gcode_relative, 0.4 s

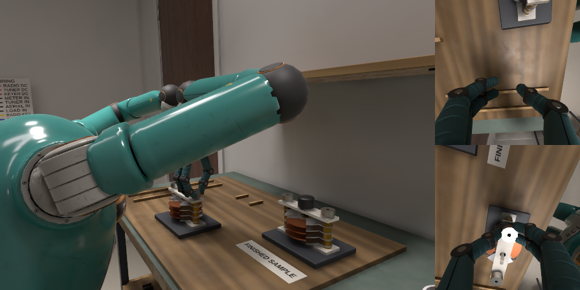R 354 -39 120, 0 0 -100, -95 -32 0, 18, tips 0 -17 145, 12 17 146, -12 19 146. L 398 219 125, 0 1 -100, -99 13 0, 29, tips 0 24 146, 12 -23 147, -12 -22 147. Base. Camera 40 -736 346, 47 87 -15, 87 -48 -4

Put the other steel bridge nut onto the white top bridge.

T1 G91 G1 X-1.1 Y-1.2 Z-0.1 A-0.3 B0.1 C-47.7 S2.6
